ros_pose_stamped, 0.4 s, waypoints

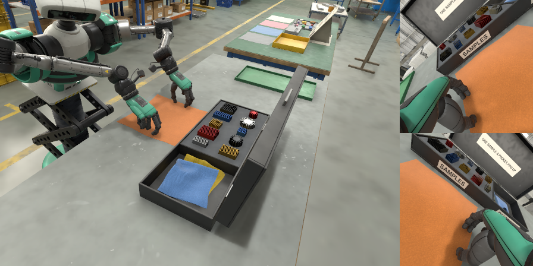R 594 -123 17, 0 0 -100, 100 0 0, 41, tips 15 19 124, 24 75 125, 6 75 125, -10 40 66, -22 39 59. L 596 119 15, 0 1 -100, -100 0 0, 42, tips 15 -18 124, 24 -75 125, 6 -75 125, -10 -41 66, -22 -39 60. Base. Camera 1073 -747 588, -31 74 -60, 89 45 8
right_pose: {position: {x: 0.5941, y: -0.1227, z: 0.0166}, orientation: {x: -0.708, y: -0.706, z: -0.002, w: 0.001}}
right_gripper: {position: 0.0414}
right_thumb: {thumb_x: 0.0151, thumb_y: 0.0187, thumb_z: 0.1239}
right_index: {index_x: 0.0239, index_y: 0.0751, index_z: 0.1254}
right_middle: {middle_x: 0.0062, middle_y: 0.0751, middle_z: 0.1249}
right_ring: {ring_x: -0.0097, ring_y: 0.0400, ring_z: 0.0658}
right_little: {little_x: -0.0217, little_y: 0.0392, little_z: 0.0591}
left_pose: {position: {x: 0.5961, y: 0.1187, z: 0.0152}, orientation: {x: -0.708, y: 0.707, z: 0.005, w: 0.001}}
left_gripper: {position: 0.0418}
left_thumb: {thumb_x: 0.0149, thumb_y: -0.0184, thumb_z: 0.1242}
left_index: {index_x: 0.0235, index_y: -0.0751, index_z: 0.1254}
left_middle: {middle_x: 0.0065, middle_y: -0.0753, middle_z: 0.1252}
left_ring: {ring_x: -0.0099, ring_y: -0.0407, ring_z: 0.0660}
left_little: {little_x: -0.0217, little_y: -0.0391, little_z: 0.0595}
base: {forward: 0.0000, left: 0.0000, turn_left: 0.000}

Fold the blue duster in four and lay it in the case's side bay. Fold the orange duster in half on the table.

right_pose: {position: {x: 0.5943, y: -0.1227, z: 0.0093}, orientation: {x: -0.708, y: -0.706, z: -0.002, w: 0.001}}
right_gripper: {position: 0.0417}
right_thumb: {thumb_x: 0.0152, thumb_y: 0.0186, thumb_z: 0.1240}
right_index: {index_x: 0.0238, index_y: 0.0757, index_z: 0.1254}
right_middle: {middle_x: 0.0061, middle_y: 0.0760, middle_z: 0.1258}
right_ring: {ring_x: -0.0097, ring_y: 0.0399, ring_z: 0.0658}
right_little: {little_x: -0.0213, little_y: 0.0393, little_z: 0.0587}
left_pose: {position: {x: 0.5957, y: 0.1185, z: 0.0094}, orientation: {x: -0.708, y: 0.707, z: 0.005, w: 0.001}}
left_gripper: {position: 0.0421}
left_thumb: {thumb_x: 0.0150, thumb_y: -0.0183, thumb_z: 0.1242}
left_index: {index_x: 0.0235, index_y: -0.0754, index_z: 0.1254}
left_middle: {middle_x: 0.0064, middle_y: -0.0756, middle_z: 0.1253}
left_ring: {ring_x: -0.0099, ring_y: -0.0407, ring_z: 0.0661}
left_little: {little_x: -0.0215, little_y: -0.0392, little_z: 0.0592}
